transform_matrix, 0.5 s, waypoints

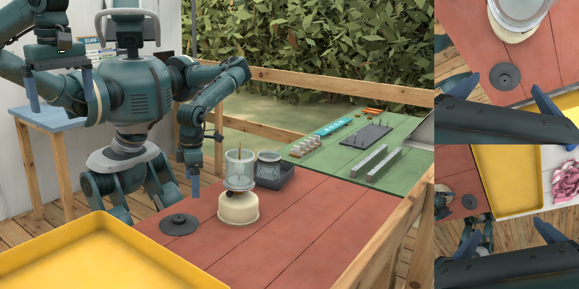R 349 -425 429, 0 0 -100, 0 -100 0, 110. L 417 -111 131, 0 0 -100, 80 -60 0, 110. Base. Camera 1115 -795 632, -62 70 -36, 75 66 0
right matrix: 1.000 0.000 0.000 0.349 0.000 -1.000 0.000 -0.425 0.000 0.000 -1.000 0.429; gripper: 0.110
left matrix: 0.596 0.803 0.002 0.417 0.803 -0.596 0.000 -0.111 0.001 0.002 -1.000 0.131; gripper: 0.110
base: 0.000 0.000 0.000

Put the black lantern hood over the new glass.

right matrix: 1.000 0.001 0.000 0.349 0.001 -1.000 0.001 -0.425 0.000 -0.001 -1.000 0.429
left matrix: 0.619 0.786 -0.001 0.394 0.786 -0.619 -0.003 -0.148 -0.003 0.001 -1.000 0.057
